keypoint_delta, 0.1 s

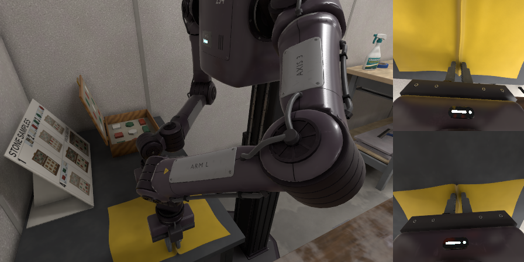R -146 579 550, 0 100 0, 92 0 39, 13. L -70 579 370, -1 100 0, 92 1 39, 13. Base. Camera 1393, -1 50 86, 100 1 0

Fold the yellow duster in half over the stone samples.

R500503501504499502496499498 L501503500496499498504500501 B500500500
